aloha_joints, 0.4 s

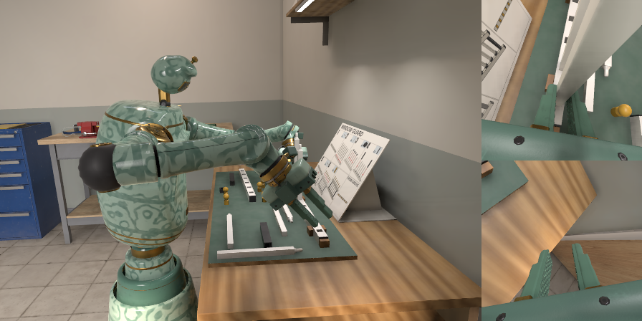R joints 72 98 -55 114 -123 64 119, 511 -520 168, 67 -11 -73, 66 -36 66, 28. L joints 81 27 -63 86 120 -81 -16, 567 9 97, 1 -71 -71, -100 -1 0, 15. Torso joints 240. Base. Camera 323 -1177 455, 3 97 -23, 100 -4 -3
[1.405, 0.472, -1.099, 1.502, 2.093, -1.419, -0.285, 0.14, 1.252, 1.712, -0.955, 1.982, -2.145, 1.125, 2.078, 0.25, 0.240, 0.000, 0.000, 0.000]

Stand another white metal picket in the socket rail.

[1.397, 0.466, -1.100, 1.494, 2.091, -1.418, -0.299, 0.00, 1.252, 1.712, -0.955, 1.982, -2.145, 1.125, 2.078, 0.25, 0.240, 0.000, 0.000, 0.000]
